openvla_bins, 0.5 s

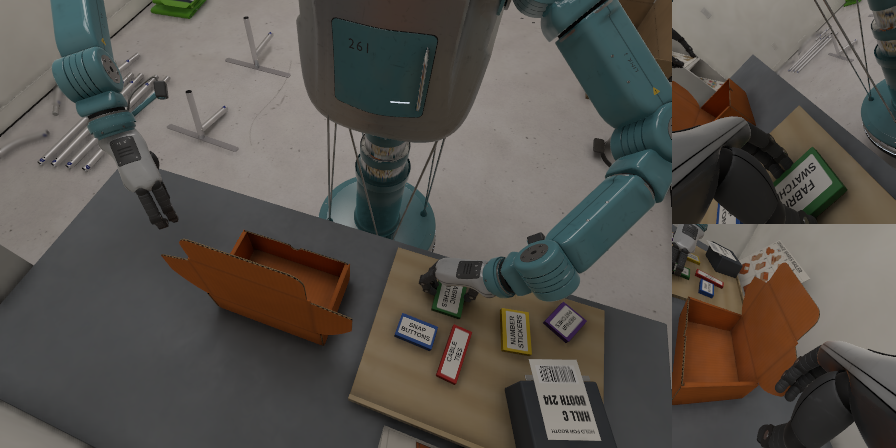R -292 -30 660, 7 60 80, 41 71 -57, 40, tips 15 19 124, 21 74 125, 4 74 125. L 217 129 751, 3 53 85, 94 28 -21, 50, tips 15 -6 125, 21 -70 125, 4 -71 125. Base. Camera 1499, -3 -53 -85

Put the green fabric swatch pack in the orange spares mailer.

128 128 128 128 128 128 106 128 128 128 128 128 128 128 128 128 114 104 81 126 112 102 93 128 128 128 128 128 128 128 128 128 128 128 128
